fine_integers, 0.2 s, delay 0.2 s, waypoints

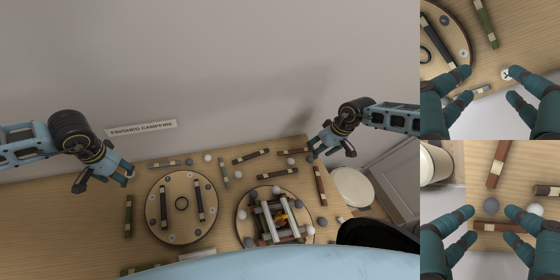R 396 -485 840, 0 0 -100, -6 100 0, 34, tips 19 -26 132, 19 25 131, -19 25 131, -19 -25 131. L 389 210 936, 0 0 -100, 43 90 0, 42, tips 19 29 131, 19 -29 131, -19 -29 131, -19 29 131. Base. Camera 121 -15 1463, 54 -11 -84, -19 -98 0
39637,-48525,83984,-986,31390,-4,3402,1857,-2553,13158,1857,2469,13115,-1857,2470,13115,-1857,-2463,13120,38891,20983,93617,-6911,-30637,-66,4193,1857,2920,13119,1857,-2893,13109,-1857,-2892,13108,-1857,2900,13105,0,0,0

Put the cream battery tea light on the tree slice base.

39761,-48401,80353,-985,31440,-16,3404,1857,-2576,13130,1857,2465,13144,-1857,2466,13144,-1857,-2458,13149,44276,22265,87613,-6917,-30626,-55,4186,1857,2735,13044,1857,-2880,13142,-1857,-2879,13142,-1857,2887,13138,60,3,-7
